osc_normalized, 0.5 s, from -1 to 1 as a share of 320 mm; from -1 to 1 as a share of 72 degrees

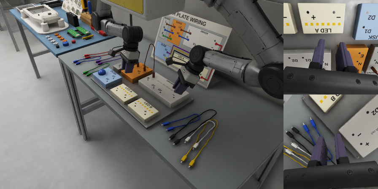R 60 -179 142, -39 25 -89, 55 83 0, 19. L -16 92 145, -21 4 -98, 17 98 0, 26. Base. Camera -529 -685 714, 48 62 -62, 78 -62 -1

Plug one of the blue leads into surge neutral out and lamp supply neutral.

[0.127, -0.201, -0.062, 0.105, 0.088, -0.395, 0.60, 0.000, 0.000, 0.000, 0.000, 0.000, 0.000, 0.45, 0.000, 0.000, 0.000]
